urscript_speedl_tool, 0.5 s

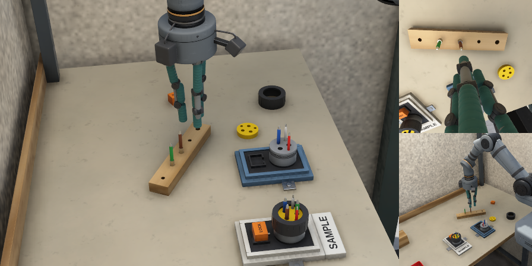R -39 705 1035, 1 100 0, -39 0 92, 24. Camera 1677, -2 59 81, 100 4 0

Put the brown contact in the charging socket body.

speedl(in_tool([0.039, 0.021, 0.027, -0.01, 0.01, 0.24]), a=5)
rq_move(207)
